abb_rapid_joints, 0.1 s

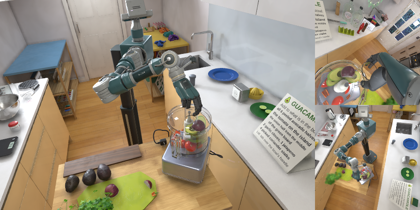R joints 98 93 -74 106 67 -90 53, 442 -516 376, 3 3 -100, 72 -69 0, 49, tips 13 14 124, 24 78 126, 6 77 126, -10 43 56, -22 42 51. Torso joints 849. Base. Camera 508 -1224 886, -24 79 -56, 97 24 -7
MoveAbsJ [98.5,93.1,-74.2,106.5,66.5,-90.0,53.0], vmax, fine, tool0;
g_MoveTo 48.5;
Set_thumb [12.8,14.2,124.4];
Set_index [24.1,78.2,125.6];
Set_middle [6.2,77.3,125.5];
Set_ring [-9.8,42.8,55.6];
Set_little [-22.0,41.6,50.5];
Set_torso [848.7];
Set_base [0.0,0.0,0.0];

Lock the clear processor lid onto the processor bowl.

MoveAbsJ [98.3,92.9,-73.9,107.7,65.0,-91.9,56.5], vmax, fine, tool0;
g_MoveTo 33.6;
Set_thumb [19.8,47.2,116.4];
Set_index [21.8,58.1,121.5];
Set_middle [6.3,62.1,121.0];
Set_ring [-9.9,43.0,55.3];
Set_little [-21.7,41.6,50.5];
Set_base [0.1,0.1,0.0];
